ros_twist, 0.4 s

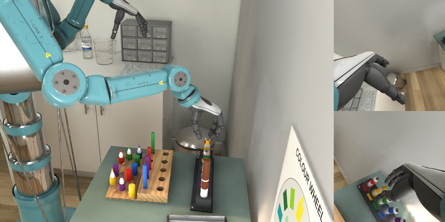R 530 -351 130, 0 0 -100, 99 -13 0, 22, tips 15 28 124, 24 65 126, 6 65 126. L 404 71 340, 0 0 -100, -100 0 0, 96, tips 15 12 123, 21 -106 124, 4 -106 125. Base. Camera 135 -1096 630, 30 84 -45, 94 -33 2

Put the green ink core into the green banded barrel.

right_twist: {linear: {x: -0.177, y: 0.126, z: 0.029}, angular: {x: 0.01, y: 0.02, z: -0.06}}
right_gripper: {position: 0.023}
right_thumb: {thumb_x: 0.000, thumb_y: 0.000, thumb_z: 0.000}
right_index: {index_x: 0.000, index_y: 0.000, index_z: 0.000}
right_middle: {middle_x: 0.000, middle_y: 0.000, middle_z: 0.000}
left_twist: {linear: {x: 0.000, y: 0.000, z: 0.000}, angular: {x: 0.00, y: 0.00, z: 0.00}}
left_gripper: {position: 0.096}
left_thumb: {thumb_x: 0.000, thumb_y: 0.000, thumb_z: 0.000}
left_index: {index_x: 0.000, index_y: 0.000, index_z: 0.000}
left_middle: {middle_x: 0.000, middle_y: 0.000, middle_z: 0.000}
cmd_vel: {linear: {x: 0.000, y: 0.000}, angular: {z: 0.000}}
